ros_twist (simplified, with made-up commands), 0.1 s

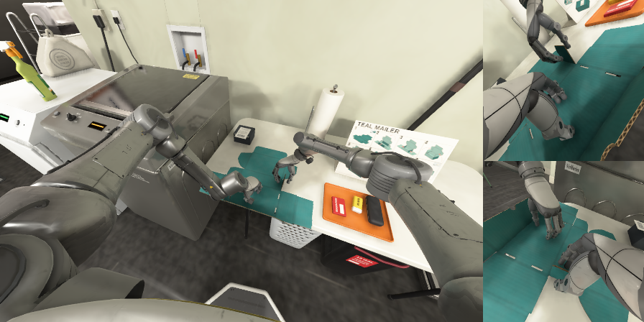R 668 -99 799, -33 -9 -94, 15 98 -15, 32, tips 15 26 134, 25 74 135, 6 75 135, -11 76 131. L 574 46 760, 1 1 -100, -85 52 0, 59, tips 12 -13 134, 25 -87 135, 6 -88 135, -11 -89 131. Base. Head 11 46. Camera 133 16 1467, 68 13 -72, 19 -98 0

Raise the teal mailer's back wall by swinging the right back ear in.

right_twist: {linear: {x: 0.000, y: 0.000, z: 0.000}, angular: {x: 0.00, y: 0.00, z: 0.00}}
right_gripper: {position: 0.033}
right_thumb: {thumb_x: 0.000, thumb_y: 0.000, thumb_z: 0.000}
right_index: {index_x: 0.000, index_y: 0.000, index_z: 0.000}
right_middle: {middle_x: 0.000, middle_y: 0.000, middle_z: 0.000}
right_ring: {ring_x: 0.000, ring_y: 0.000, ring_z: 0.000}
left_twist: {linear: {x: 0.000, y: -0.003, z: -0.004}, angular: {x: 0.00, y: 0.00, z: 0.00}}
left_gripper: {position: 0.059}
left_thumb: {thumb_x: 0.000, thumb_y: 0.000, thumb_z: 0.000}
left_index: {index_x: 0.000, index_y: 0.000, index_z: 0.000}
left_middle: {middle_x: 0.000, middle_y: 0.000, middle_z: 0.000}
left_ring: {ring_x: 0.000, ring_y: 0.000, ring_z: 0.000}
cmd_vel: {linear: {x: 0.000, y: 0.000}, angular: {z: 0.00}}
head: {pan: 0.00, tilt: 0.00}
